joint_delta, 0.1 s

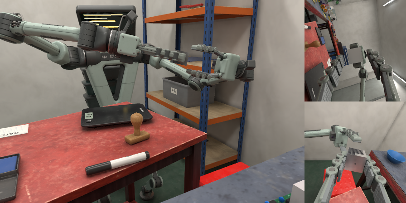R joints 118 38 -118 82 7 31 -83, 704 -2 924, 36 90 -24, 93 -35 7, 37. L joints 65 24 -33 55 140 -72 17, 718 58 912, 6 -97 22, 1 22 98, 55. Torso joints 129. Camera 1227 -346 978, -85 43 -28, 46 89 -2

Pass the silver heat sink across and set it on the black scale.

R580503426512458547572488 L495511509496503483498524
